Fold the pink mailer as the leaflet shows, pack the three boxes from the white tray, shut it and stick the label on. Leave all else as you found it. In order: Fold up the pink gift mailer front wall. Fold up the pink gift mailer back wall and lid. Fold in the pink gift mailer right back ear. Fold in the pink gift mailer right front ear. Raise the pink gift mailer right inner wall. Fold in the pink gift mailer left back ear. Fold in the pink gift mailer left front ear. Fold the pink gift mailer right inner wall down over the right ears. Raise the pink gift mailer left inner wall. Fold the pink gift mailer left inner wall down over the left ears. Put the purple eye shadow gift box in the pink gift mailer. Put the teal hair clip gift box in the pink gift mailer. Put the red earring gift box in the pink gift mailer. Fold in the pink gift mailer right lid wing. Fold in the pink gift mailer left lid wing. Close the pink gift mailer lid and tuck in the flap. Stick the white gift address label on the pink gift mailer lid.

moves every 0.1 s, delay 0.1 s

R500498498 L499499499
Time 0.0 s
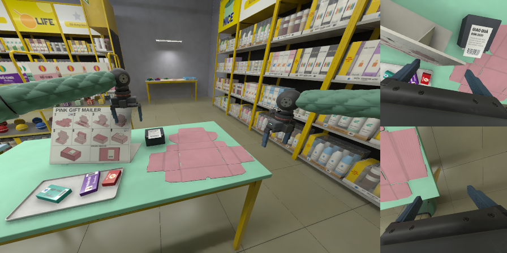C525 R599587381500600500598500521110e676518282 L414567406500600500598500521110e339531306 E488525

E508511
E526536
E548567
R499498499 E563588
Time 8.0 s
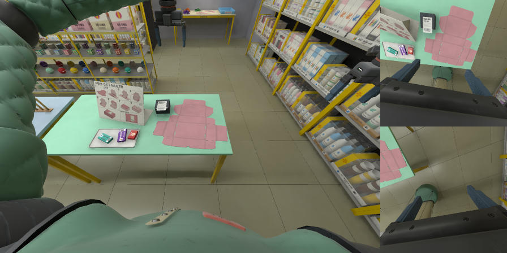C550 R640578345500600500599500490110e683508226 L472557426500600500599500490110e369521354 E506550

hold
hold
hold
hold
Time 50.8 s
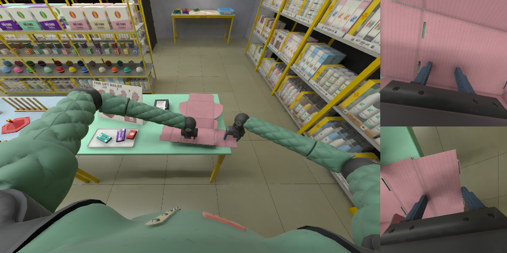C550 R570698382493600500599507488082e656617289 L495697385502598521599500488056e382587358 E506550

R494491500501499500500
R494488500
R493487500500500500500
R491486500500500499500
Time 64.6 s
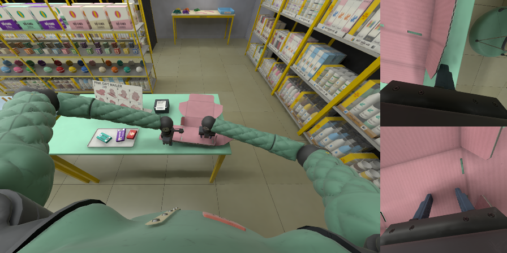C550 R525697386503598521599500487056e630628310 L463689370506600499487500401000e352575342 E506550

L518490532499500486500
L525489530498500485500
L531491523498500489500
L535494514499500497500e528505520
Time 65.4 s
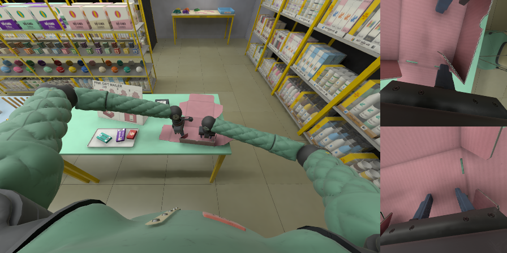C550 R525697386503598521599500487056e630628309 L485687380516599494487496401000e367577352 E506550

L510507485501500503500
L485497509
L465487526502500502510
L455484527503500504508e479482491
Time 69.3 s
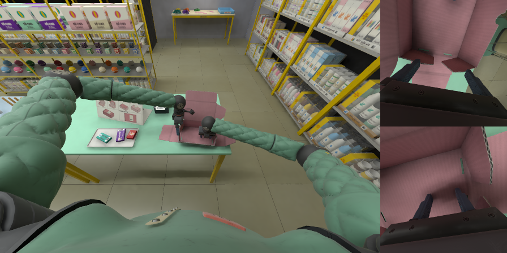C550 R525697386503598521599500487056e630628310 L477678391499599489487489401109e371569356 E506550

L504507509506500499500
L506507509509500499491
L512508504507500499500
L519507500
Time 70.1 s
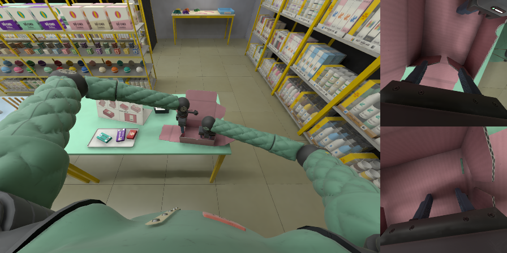C550 R525697386503598521599500487056e630628310 L484679395500600500487500401076e375569359 E506550

R500493498 L499505500499500500507
R500477498
R500458500e505484509
R501447499e506479512
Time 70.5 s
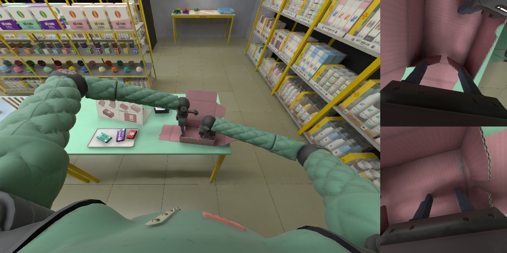C550 R525689386503598521599500487056e632625311 L484678394500600500487500401082e375569358 E506550

R504443499e507477512
R508445498498500499494
R522454497495500499500
R538467495492500498488
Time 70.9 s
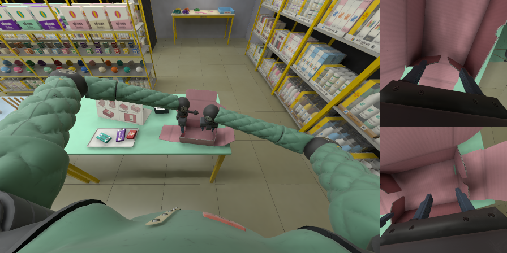C550 R527669385503598519599499487050e637616314 L484679394500600500487500401082e375569358 E506550

R552480493489501498500
R554487492489500499491e528480485
R556493492490500501500
R555497493493500505489
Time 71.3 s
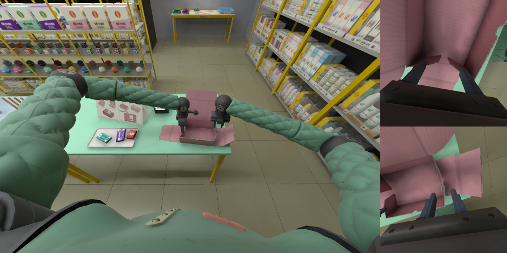C550 R547662383505600506599496488035e650608306 L484679394500600500487500401082e375569358 E506550

R552504493496500511500
R551509494500500515488
R548513495502500518500
R545517495503500520495
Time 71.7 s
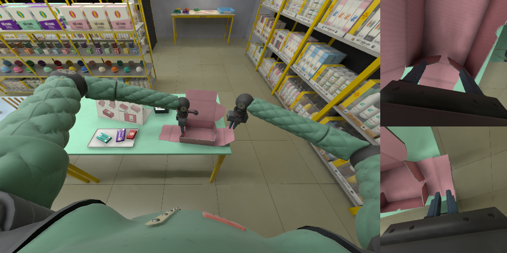C550 R571665380485599502598515488012e665604286 L484679394500600500487500401082e375569358 E506550

R528529497503500522500e518504460
R510542499503500523495e506515471
R490548501503501521500e493527485
R477546503503501519500e485533494
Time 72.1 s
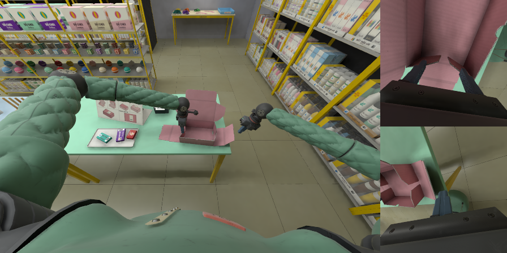C550 R578678380458591505590542489000e669609273 L483679395500600500487500401082e374569359 E506550

R462534506502500514500
R455520508502500510500
R462497506
R475479503501500501510
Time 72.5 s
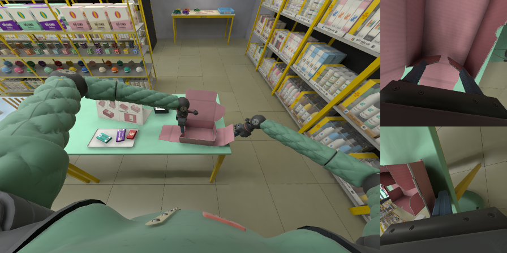C550 R562690383442581508580558490000e662619275 L484679394500600500487500401082e375569358 E506550

R479471502500500501509 L498506500
R476475501500500502524 L498506500499500501491
R472481502500500503500 L498507500
R470487503500500502539 L498509500
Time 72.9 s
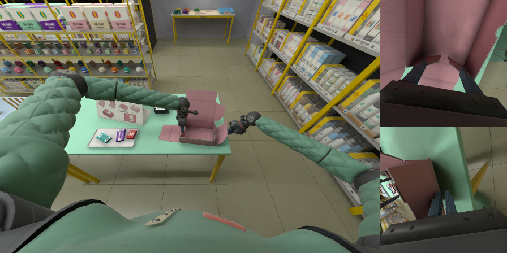C550 R553680384440580508579560490024e660619279 L484679395500600500487500401072e375570359 E506550

R471491503
R473494503501500500525e487506517
R471496503
R467497504500500497500
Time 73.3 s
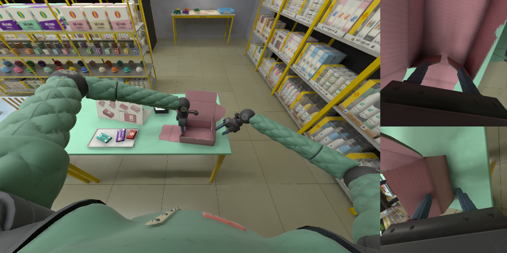C550 R544678385440579508579561490069e656622285 L484679395500600500487500401072e375570359 E506550

R471503505501500489500
R477510507503500480494
R487512505505501478500
R495510503506502479491
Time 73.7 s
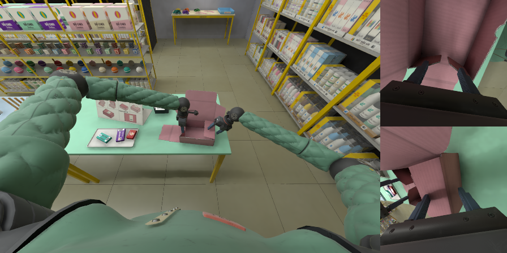C550 R533681388458590511590543492063e648622296 L484679395500600500487500401072e376570359 E506550

R500509501506502481500
R500509501507502481490
R502512501510504478500
R502516502513505477490e480504518
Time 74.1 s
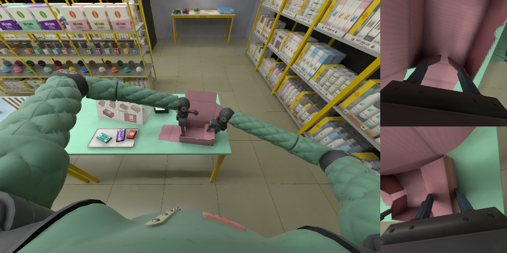C550 R534684389480596520597522492050e643622302 L484679395499600500487500401072e376570359 E506550

R504520502513505481489
R505522501513503487492
R505518500510501494500
R505512498507500498481
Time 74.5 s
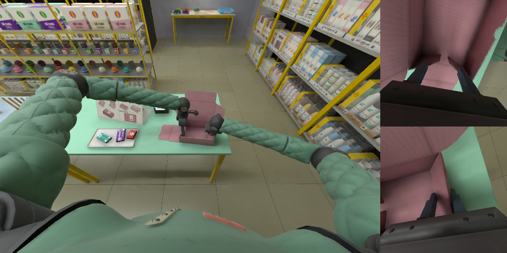C550 R536692389505592539599500488033e640625303 L484679395500600500487500401072e376570359 E506550

R508506498
R506504497501500500490
R506503498499500500494
R504501498499500500494
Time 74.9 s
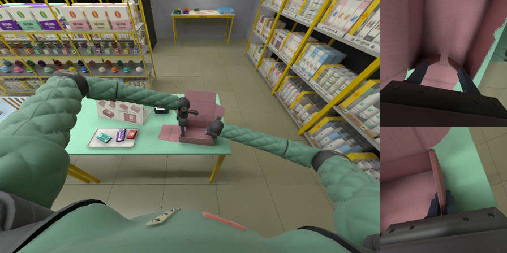C550 R538693389506590543599500487011e641625301 L484679395499600500487500401072e376570359 E506550

R504501498499500500494
R504501498499500500494
R503501498499500500495
hold
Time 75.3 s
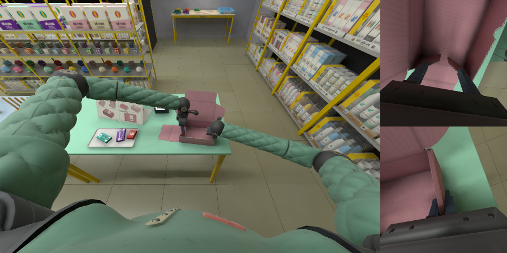C550 R538693389506590542599500487008e642625300 L484679395500600500487500401072e376570359 E506550

hold
hold
hold
R504501499500501494508
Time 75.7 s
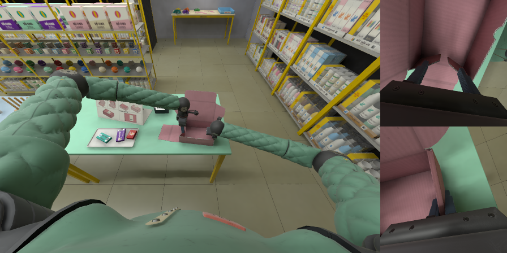C550 R538693389506590542599500487008e642625300 L484679394500600500487500401072e376570358 E506550

R504501499500502489500
R504502500500504484500e480501521
R504503500501505482508
R503508500501504486508
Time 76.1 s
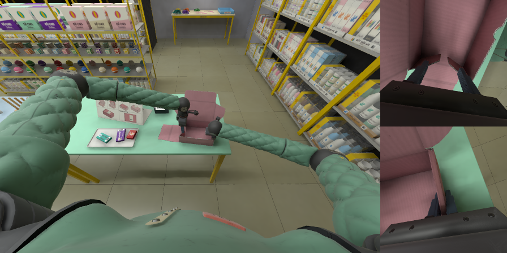C550 R539693389516589542598489485015e637625305 L484679395499600500487500401072e376570359 E506550

R502514500501503491508
R501519500501502494508
R501521499500502496508
R500520500
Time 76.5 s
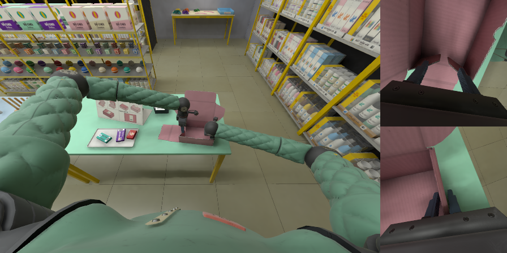C550 R539695390523588541597482484023e635626308 L484680396499600500487500401072e376570360 E506550

R500517501502501497508
hold
hold
R498509501503499509490 L495492498500497500500
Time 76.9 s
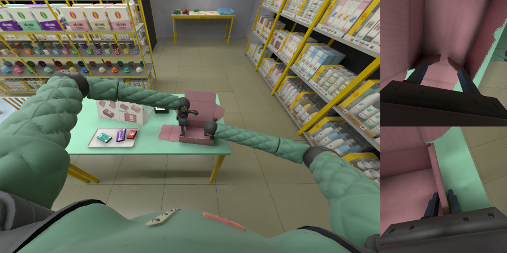C550 R540696390523589540597482484023e635626308 L484680396499600500487500401072e376570360 E506550

R498505500502497518500e520500479 L489480498500493500500
R500504500503497515500e518498482 L479479499500482499500
R502507500504497507482 L470488499500472499504
L463497499500465500500
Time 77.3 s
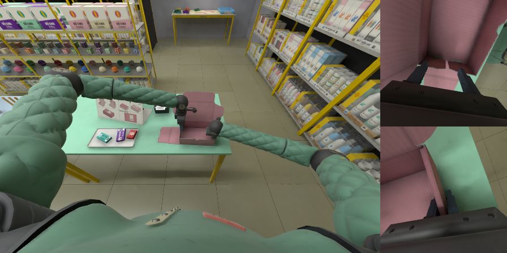C550 R539695389506592540599499486012e641625301 L478674394500600500504500400073e368567354 E506550

L462500500500464500504e475503484
L464504501500464500500e478504485
L466508501500464500500e480508485
L471515500499465499500e484514486
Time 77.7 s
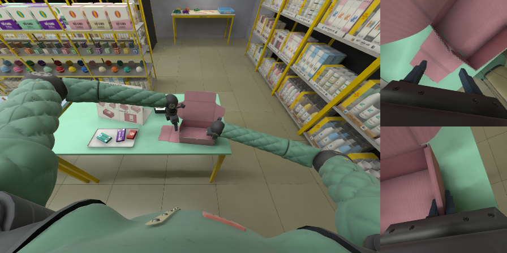C550 R539695389505591540599500488009e642625301 L462676395500600500558500418080e357569347 E506550

L473521500499464498500e487516487
L476527500499464498500
L478529501499465498500
L479530501498465498500
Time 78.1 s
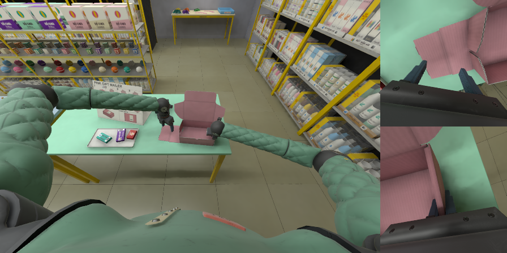C550 R539695389505591541599500488009e642625301 L453685395503600499587497451080e351575341 E506550

L479528501499467498500e495519491
L487518499500478498500e497510495
L495506500500491499500e501504500
Le504502503
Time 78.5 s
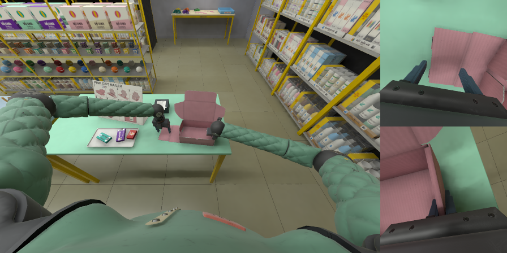C550 R539695389505591541599500488009e642625301 L446694396507600499599493488080e348579337 E506550

hold
hold
hold
hold
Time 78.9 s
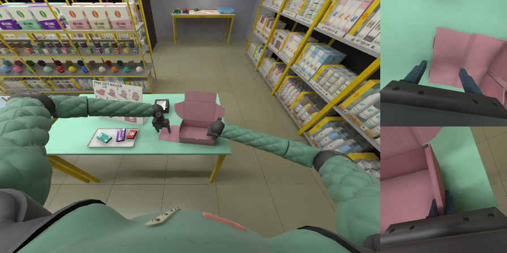C550 R539695389505591541599500488009e642625301 L446694396506600499599493487080e348579337 E506550

L501498499
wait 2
L501499499
hold
L502503498
L503510496501499501500
L507512495
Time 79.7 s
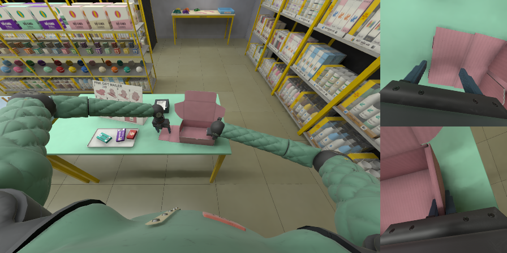C550 R539695389505591541599500488009e642625301 L447697395506600499599494488080e349580338 E506550

L512506496
L513500498
hold
L507498498
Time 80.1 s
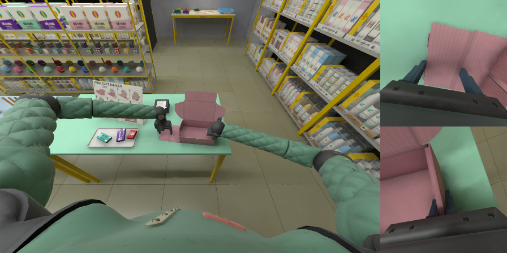C550 R540695389506591541599499488009e643625301 L449698395504600500599496489082e351582339 E506550

L507495498
L507491498
L508487498
L509485498500500499500
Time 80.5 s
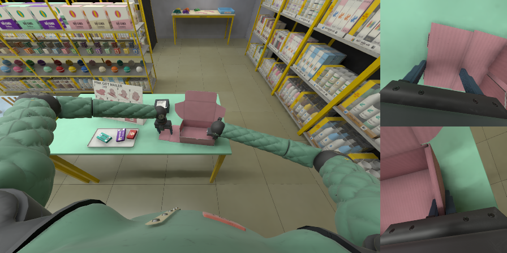C550 R540695389506591540599499488009e643625300 L449695395504600500599496488082e351581339 E506550

L511485498500500500500
L512485498500500501500
L513486497500500502500
L515486497
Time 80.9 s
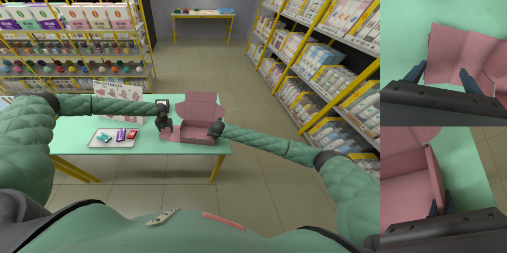C550 R540695389506591540599499488009e643625301 L451689395498600500599502489082e352578341 E506550

L516486497500500499500e509496508
L518487497
L519489496
L516493497
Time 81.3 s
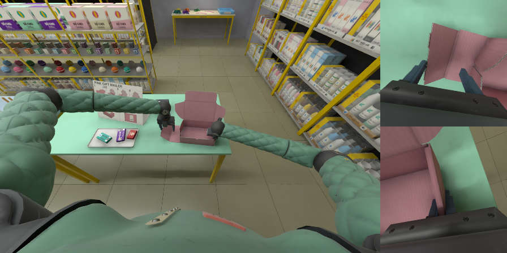C550 R540696389506591540599499488009e642625301 L456685394498600500599502489080e354576344 E506550

L508496498
hold
hold
hold
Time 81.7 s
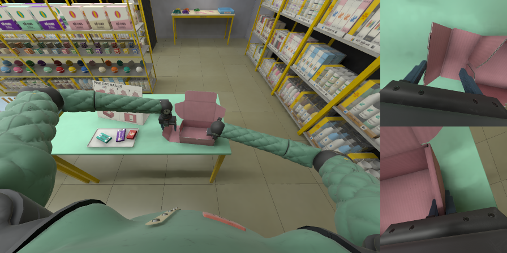C550 R539695389505591540599499488009e642625301 L457684394499600500599501489080e354576344 E506550

L490497500500500495500
L479498502499500490500
L472511503499500487500
L475525502499500487500e483514481
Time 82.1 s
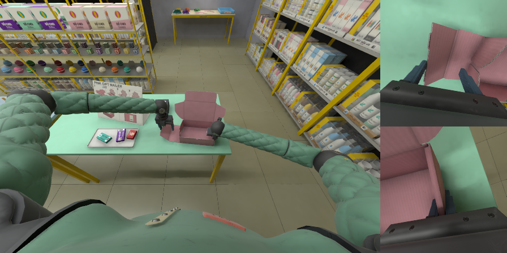C550 R539696389505591540599499488009e642625301 L451685395510599499599490489080e346577337 E506550

L485530500499500490500
L497523500499500494500
L508510499
L513497498500500499496
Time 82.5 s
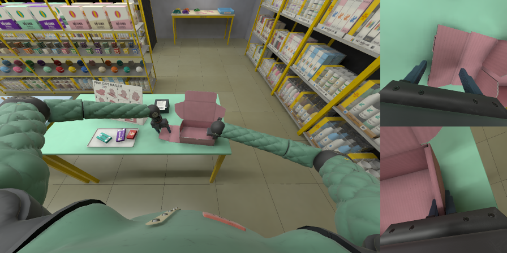C550 R540695389505591540599500488009e643625301 L449695395520598497597480489080e344582333 E506550

L514486498501500501500
L512482497501500502490
L515482497501500504500
L519486497500500506480e518495518
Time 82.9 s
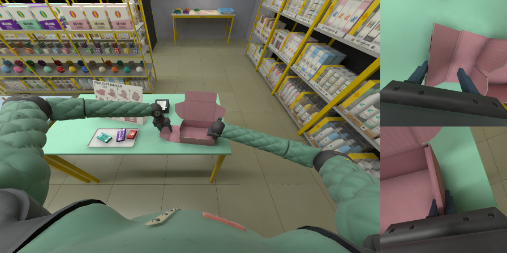C550 R540695389505591540599499488009e643625301 L454688394516599499598484489060e346580336 E506550

L518489497500500508500e522494521
L515492498501500509471
L507494498501500510500
L501494498501501509471
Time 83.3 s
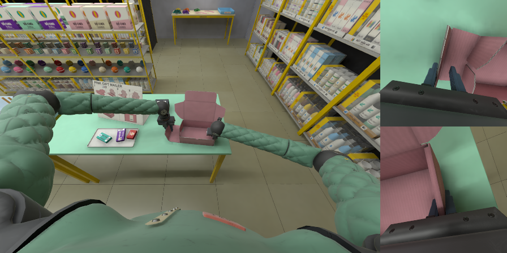C550 R539695389505591540599499488009e642625301 L458686394505600500599495489022e353577342 E506550

L498496499501501506500
hold
L500499499500500501500
hold
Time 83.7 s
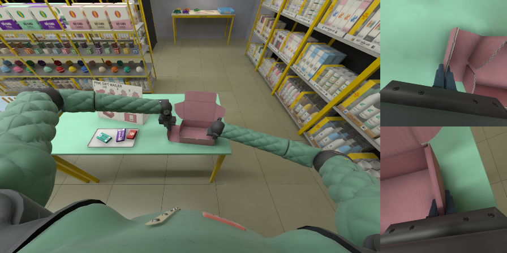C550 R539695389505591540599500488009e642625301 L457685394500600500599500489002e354576343 E506550

hold
L501497499500500501500
L503489499500500503500
L506480498501500506500
L512472498501500508500
L517470497501500510500e526486521
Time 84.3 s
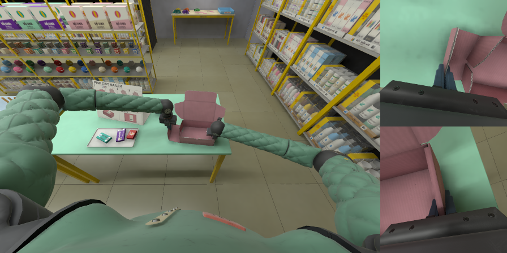C550 R539695389504591540599501488009e643625300 L459680393494600501599506489002e357573346 E506550

L524470496502501511500e533484525
L529473495502501512500
L533478495502501512500
L533483496502501511532
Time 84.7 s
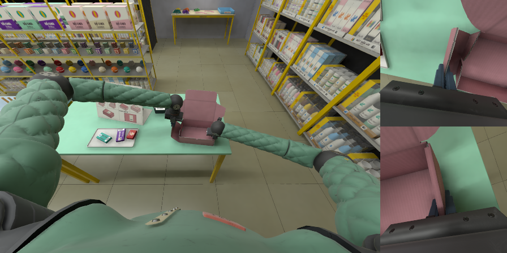C550 R539695389504591541599501488009e642625300 L468669392479598502597521489002e371568356 E506550

L519488497501501505500
L500492499500500498535
L482492501500500492500
L474490503499500488508e463498480
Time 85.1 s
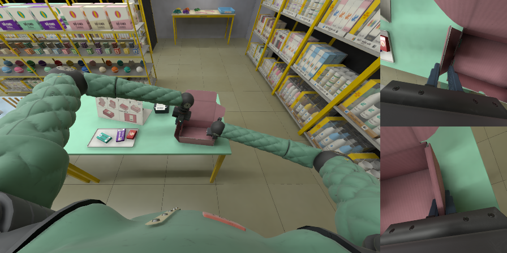C550 R538695389505591540599500487009e641625300 L473665392474597503596526489037e371567357 E506550

L470488504499500486500e457496475
L473488504499500487500
L484492502499501492500
L495496500
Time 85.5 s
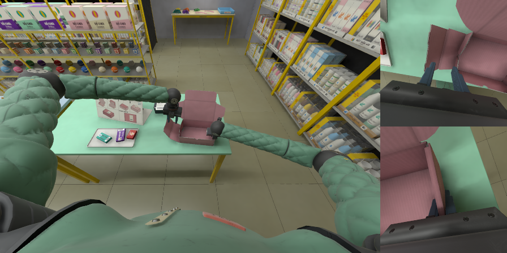C550 R539695389505591540599500487009e642625301 L463661394492600502599508489040e357565347 E506550

hold
hold
L489502501500499495493
L475506503499499490482
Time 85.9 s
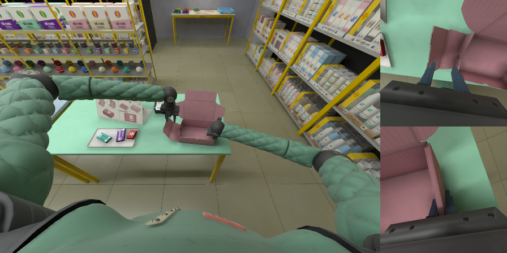C550 R539695389505591540599500487009e642625301 L463661394493600501599507488040e354565345 E506550

L461509505498500486500
L457510506498500483478e462509464
L455514507498499481500e462509461
L461519507498500480497
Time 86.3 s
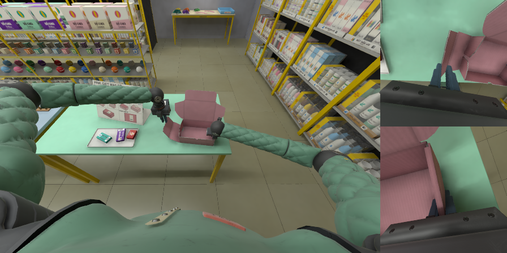C550 R539695389505592540599500488009e642625301 L445666397517598498598482489010e338568330 E506550

L475531504497500478500
L495542501498500478495
L513546498498500480500
L526543496498500482500e514537504
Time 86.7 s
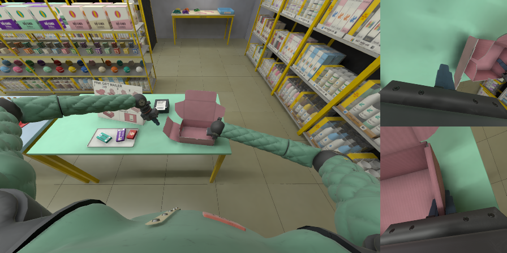C550 R539695389505592540599500488009e643625301 L440679398543590495590457490000e333579321 E506550

L538532496499500486500e520532512
L543519496500500491500
L537496497500500496500
L527478496500500498510
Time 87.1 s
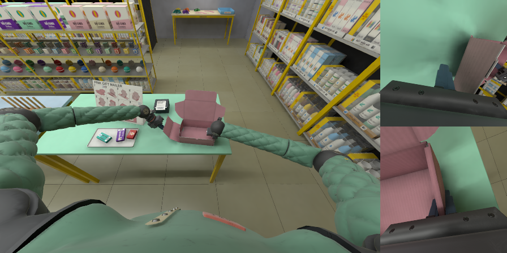C550 R539695389505592540599500487009e643625301 L454691397558581493581442491000e339588325 E506550

L522469497500499499509
L523474496500500498524
L528480496500500498500e512499513
L529487496500500498540e514501514
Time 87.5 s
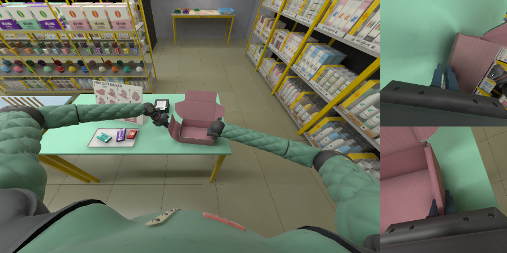C550 R539695389505592540599500488009e642625301 L463681396560580493579440491009e340586328 E506550

L529491496499500498532e516503515
L527496495499500499530
L529496495500500501500
L533496495501500504500
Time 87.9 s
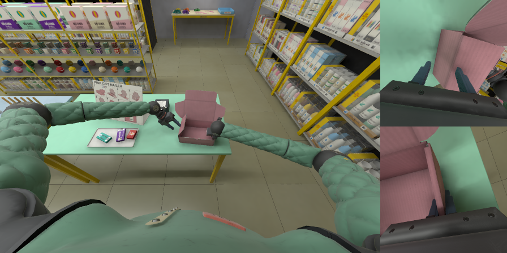C550 R539695389505592540599500487009e642625301 L476678394561579493579439491069e346587333 E506550

L530503498504500511500
L525510500508500518494
L514512502510499520500e533484531
L505510502511498519494
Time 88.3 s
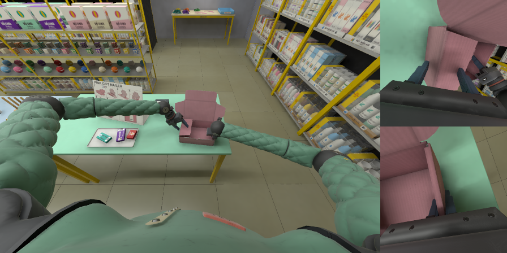C550 R539695389506592540599500487009e642625301 L485681394544590500589456487064e356582343 E506550

L500509501511498517500
L500510501512498516490
L499514502515496518500
L500518502518495519490
